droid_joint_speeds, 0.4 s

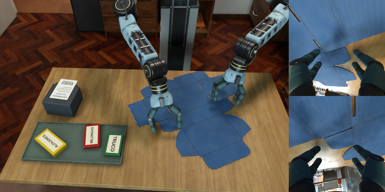R joints 67 11 -80 41 65 -45 -61, 698 -99 30, 49 19 -85, -11 98 15, 80, tips 17 -47 131, 19 48 131, -19 48 131, -19 -48 131. L joints 64 41 -83 87 67 -61 -43, 552 155 28, 26 -18 -95, 5 98 -18, 79, tips 18 47 131, 19 -48 131, -19 -48 131, -19 49 131. Torso joints 690. Base. Camera 1279 -147 802, -69 -4 -73, -3 100 -2

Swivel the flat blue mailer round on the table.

[-0.02, 0.27, -0.08, 0.63, -0.22, -0.14, 0.45, 0.26, 0.002, -0.003, -0.001, 0.000, 0.000, 0.000, 0.000, 0.000, 0.000, 0.000, 0.000, 0.000, 0.01, 0.00, 0.00, 0.06, -0.03, -0.03, 0.07, 0.26, 0.001, 0.003, 0.002, 0.000, 0.000, 0.000, 0.000, 0.000, 0.000, 0.000, 0.000, 0.000, 0.000, 0.000, 0.000, 0.000]
